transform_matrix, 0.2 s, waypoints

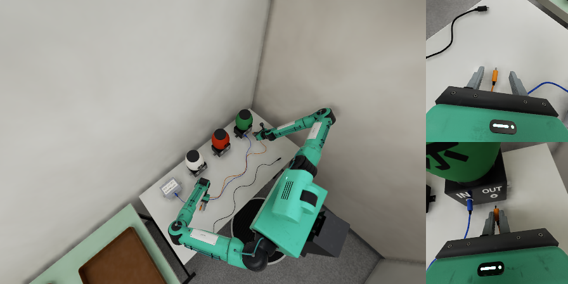R 470 -543 810, 66 -15 -74, -22 -98 0, 11. L 488 209 795, -21 64 -74, 95 31 1, 58. Base. Camera 210 264 2202, 32 -34 -88, -81 -59 -7
right matrix: 0.722 -0.216 0.658 0.470 -0.157 -0.976 -0.148 -0.543 0.674 0.003 -0.739 0.810; gripper: 0.011
left matrix: -0.237 0.950 -0.205 0.488 0.704 0.313 0.638 0.209 0.670 0.007 -0.742 0.795; gripper: 0.058
base: 0.000 0.000 0.000

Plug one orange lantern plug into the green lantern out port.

right matrix: 0.726 -0.216 0.653 0.478 -0.154 -0.976 -0.152 -0.544 0.670 0.010 -0.742 0.809; gripper: 0.000
